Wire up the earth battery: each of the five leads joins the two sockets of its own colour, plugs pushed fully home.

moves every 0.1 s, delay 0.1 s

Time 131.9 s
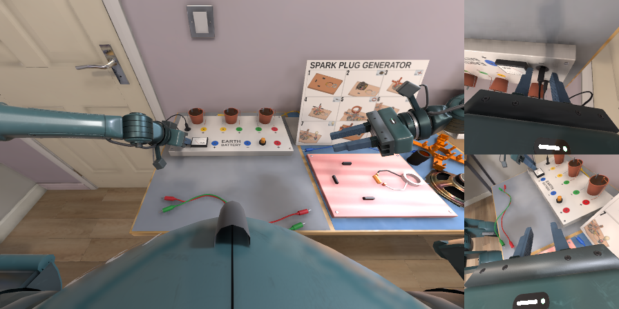C548 R565571325420556522526500597036e632537242 L453599356518577562404501527036e383526289 E500549

L499493498
L498487494
L498482489500499500500
L501478484499497498500
L507477480496495496500
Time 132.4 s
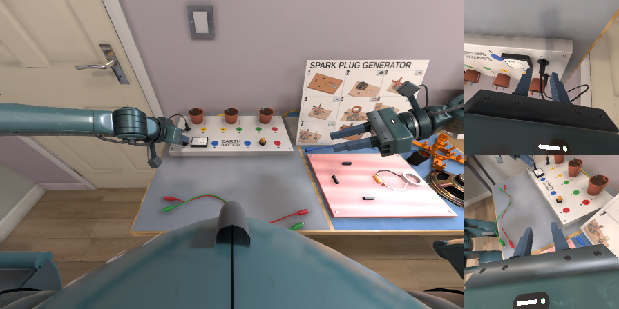C548 R565571325420556522526500597036e632537242 L453593353518577562403501526036e381524286 E500549

L516482477493491493500
L525488474490487490500
L532496473488484487500
L536501472486482485500e520495520
L538502472485481485500
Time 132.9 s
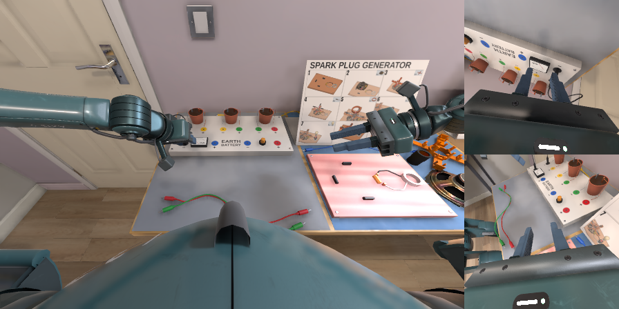C548 R565571325420556522526500597036e632537242 L465586339519583553402521502036e384520288 E500549

L539501472485481484500
L538502471486481484500
L538502471486480484500
L539501472485480484500
L539501473485481484500
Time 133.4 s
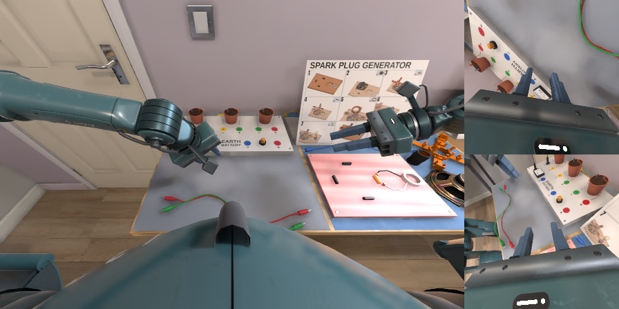C548 R565571325420556522526500597036e632537242 L486587323527588538419542460036e395521299 E500549

L538502473485481484500e523508515
L538502472485481484500e523512515
L538502473486481484500e524516514
L537502473486481484500e524521513
L537503473486481484500e526524512
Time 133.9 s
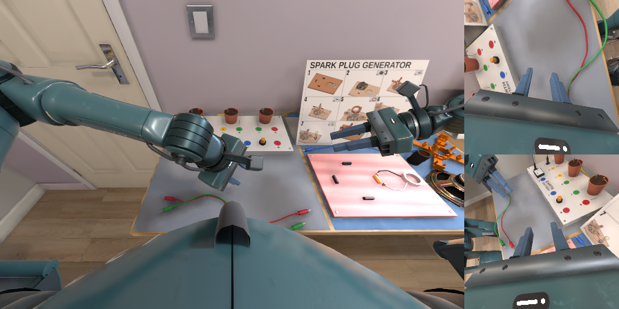C548 R565571325420556522526500597036e632537242 L504587310540587527450546427036e408527307 E500549

L537503473486480484500
L536506473485481484500
L537507474485481484500
L536509475486480484500
L534512475486480485500
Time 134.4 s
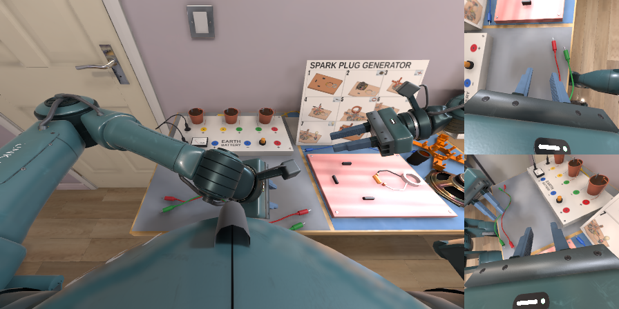C548 R565571325420556522526500597036e632537242 L526590294558579522497529404036e424544312 E500549

L530516477486482485500
L526519481488483486500
L519519487491487489500
L513517491493491492500e507527488
L507512495496494495500
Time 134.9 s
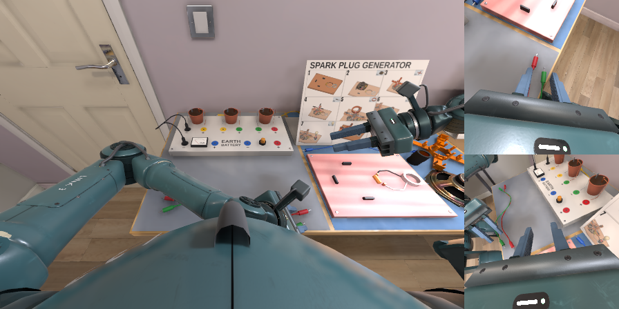C548 R565571325420556522526500597036e632537242 L540599283569568525530504405036e437569307 E500549

L502507498498497498500
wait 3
L500500500
hold
hold
L500501500500500500488
L500502500
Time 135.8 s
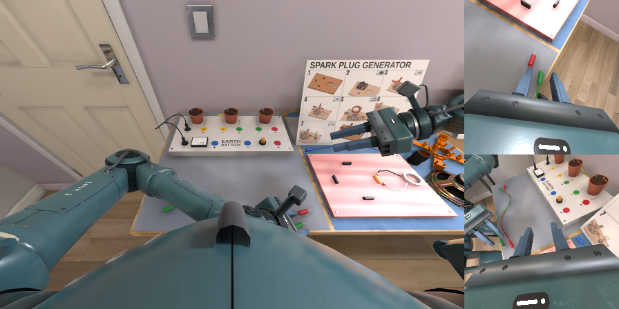C548 R565571325420556522526500597036e632537242 L541601282570567526534500406036e437573305 E500549

L500504500
L501505500
L501505500
L501505500
L500505500
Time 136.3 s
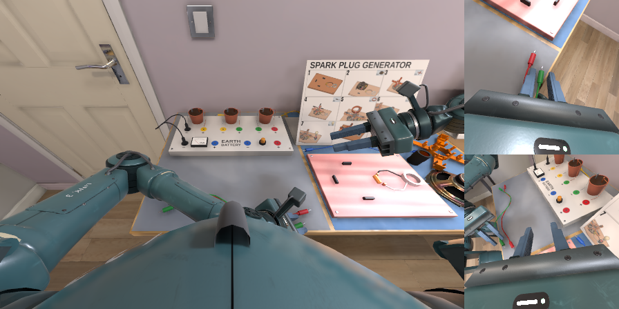C548 R565571325420556522526500597036e632537242 L542603282570567526534500406024e437574304 E500549

L500505500
L500505500
L500505500
L500505500
L500505500
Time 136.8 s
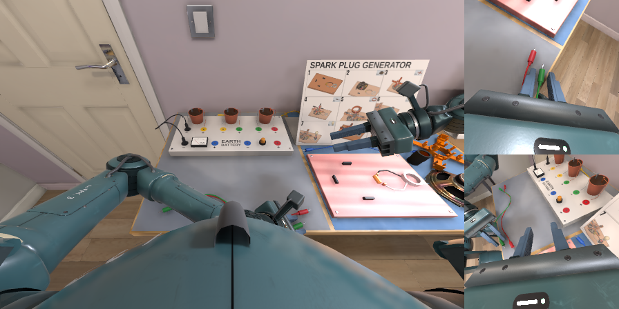C548 R565571325420556522526500597036e632537242 L542606282570567526534500406024e437576303 E500549

L499505500
L500500500
hold
hold
hold
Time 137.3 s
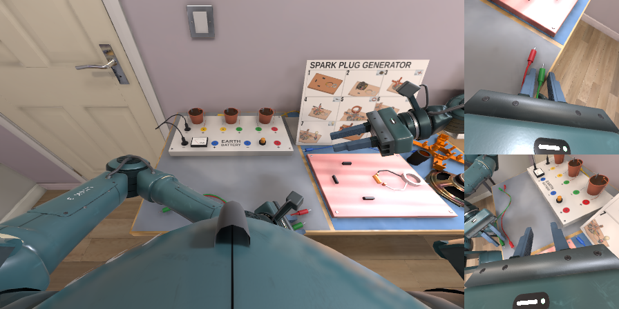C548 R565571325420556522526500597036e632537242 L542607282570567526534500406024e436576303 E500549

hold
hold
L500500500500500500476
hold
hold
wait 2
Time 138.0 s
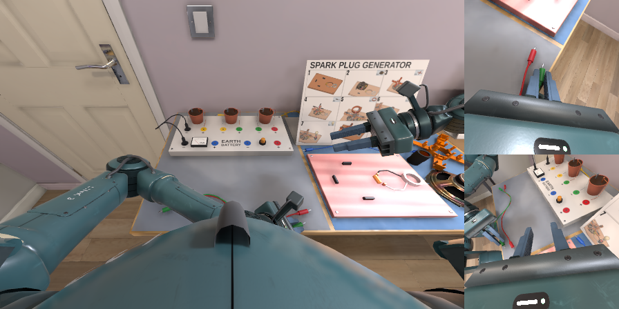C548 R565571325420556522526500597036e632537242 L542607282570567526534500406010e436576303 E500549

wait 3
L500499500
L500497500
L499494502501502501500
L498490506503504503500
L497486513505507506500
L496482520508510509500
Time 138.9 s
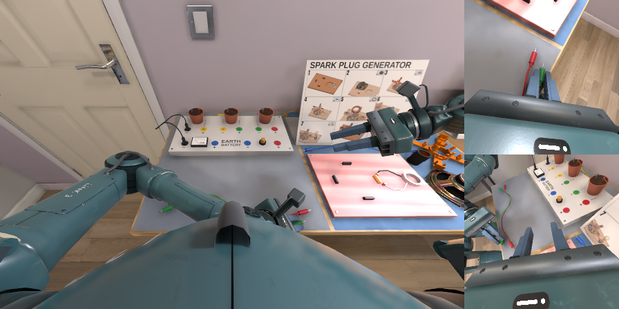C548 R565571325420556522526500597036e632537242 L541604284569568525532503405010e436573305 E500549

L494479528510514512500
L492479534513517514500
L492481537514519515500
L492484539514519516500
L492486540515519516500e498453505
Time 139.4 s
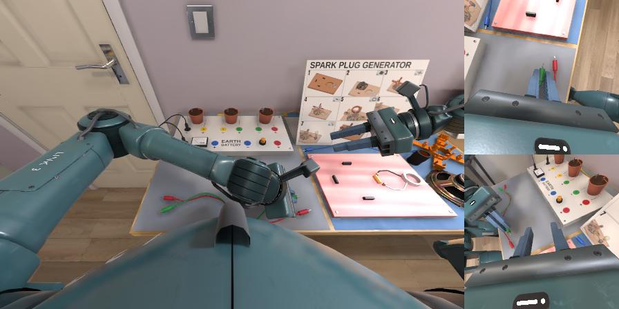C548 R565571325420556522526500597036e632537242 L538594299559578522501527404010e435549313 E500549

L492488540515519516500
L493489540515519516500
L493490540515519516500
L493492540515519516500
L493493540515519516500
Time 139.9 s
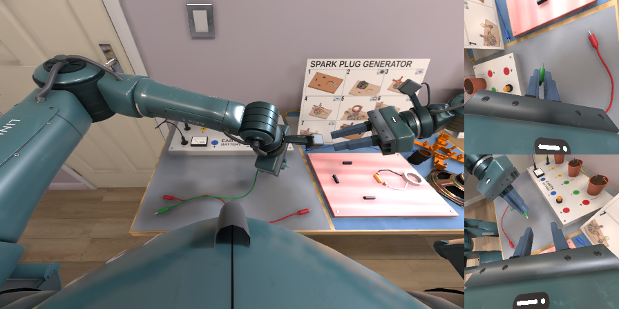C548 R565570325420556522526500597036e632537242 L534587321543586527458545422010e436528314 E500549

L493494540515519516500
L493495539515519516500
L494496539515520516500
L494498538515519516500
L494499538515519516500
